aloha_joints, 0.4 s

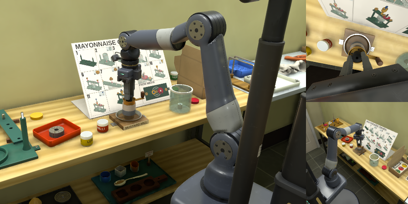R joints -1 28 74 0 78 -18, 530 11 117, 0 0 -100, 32 -95 0, 26. Torso joints 411. Camera -327 809 625, 61 -67 -42, -72 -69 5
[-0.022, 0.497, 1.286, 0.002, 1.360, -0.308, 0.24, 0.411]

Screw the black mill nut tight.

[-0.023, 0.497, 1.287, 0.001, 1.360, -0.288, 0.45, 0.411]
